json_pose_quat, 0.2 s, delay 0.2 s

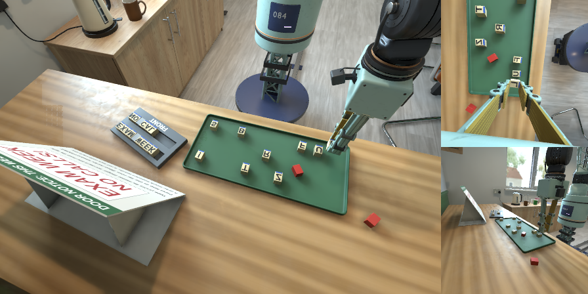R 753 263 83, 0 0 -100, -100 7 0, 27. Camera 1179 107 592, -51 -23 -83, -33 94 -5
{"arm": {"position": [0.753, 0.263, 0.083], "rotation": [0.000, -0.681, 0.732, 0.000], "gripper": 0.027}}

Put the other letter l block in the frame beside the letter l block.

{"arm": {"position": [0.772, 0.154, 0.091], "rotation": [-0.001, -0.659, 0.752, 0.001], "gripper": 0.017}}
